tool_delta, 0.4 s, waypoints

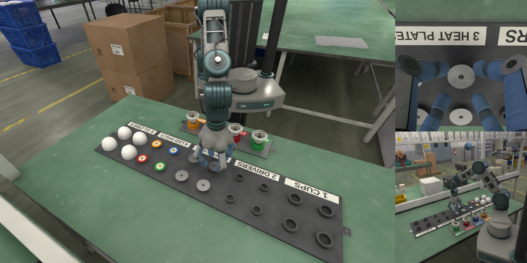R 44 527 448, 0 100 0, 29 0 -96, 52, tips 0 -35 158, 36 0 158, 0 36 158, -35 0 158. Base. Camera 575, -2 66 75, 100 3 0

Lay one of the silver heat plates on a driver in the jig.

R500500519500500500482t500510500i490500500m500490500r510500500 B500500500
